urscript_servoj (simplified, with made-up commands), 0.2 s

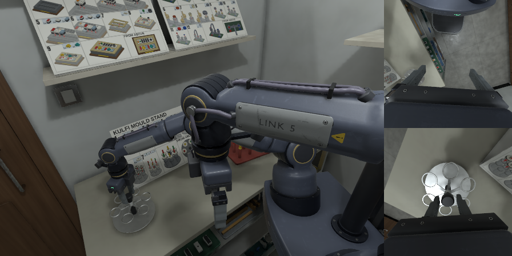R joints -2 65 -16 40 -5 74 -162, 669 -260 112, 0 0 -100, -37 -93 0, 41. L joints -41 20 0 86 -15 88 43, 377 25 376, 0 0 -100, 0 100 0, 110. Torso joints 586. Base. Camera 424 317 727, -5 -86 -51, -99 11 -9
right: servoj([-0.0314, 1.1403, -0.2863, 0.6979, -0.0933, 1.2868, -2.8236])
right: rq_move(159)
left: servoj([-0.7172, 0.3488, -0.0017, 1.4953, -0.2619, 1.5340, 0.7564])
left: rq_move(0)
set_torso([0.586])
set_base([0.000, 0.000, 0.0000])

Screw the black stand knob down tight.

right: servoj([-0.0298, 1.1414, -0.2828, 0.6996, -0.0960, 1.2843, -2.8423])
right: rq_move(252)
set_base([0.000, 0.000, 0.0003])
